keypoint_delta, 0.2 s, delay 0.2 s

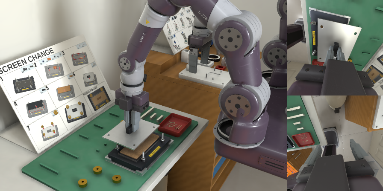R 215 506 1210, 0 100 0, 54 0 84, 94. L -31 588 909, 0 100 0, -85 0 53, 13. Base. Camera 682, 0 47 88, 100 -1 0

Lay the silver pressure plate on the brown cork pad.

R500500500 L523502484506500497495500503 B500500500
